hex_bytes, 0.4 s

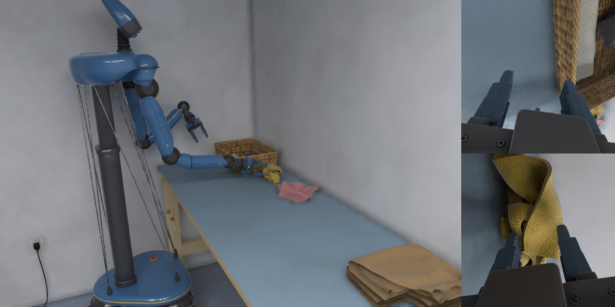R 151 729 2190, 87 36 34, 33 -93 13, 47. L -210 598 2468, 44 90 0, 90 -44 0, 61. Base. Camera 788, -1 28 96, 100 5 0

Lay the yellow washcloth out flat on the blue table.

8067E87DD800800800B508008008008008008005B1800800800
